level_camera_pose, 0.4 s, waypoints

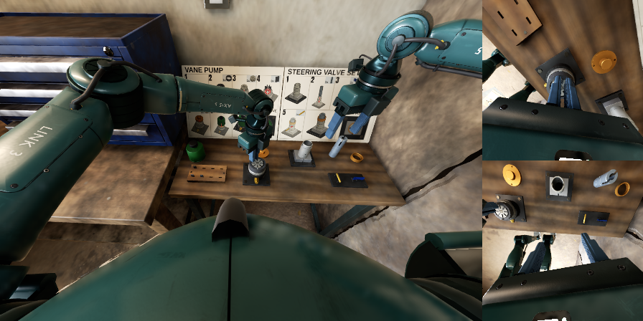R 276 287 337, -1 100 -1, 97 1 26, 70. L 46 440 375, 0 100 0, 73 0 68, 8. Base. Head -3 51. Camera 530, 0 78 63, 100 0 0
R569572334499600499597501526070 L511610344500600500573500568008 B500500500 E500500

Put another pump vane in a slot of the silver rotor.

L495607341500600499555501584014
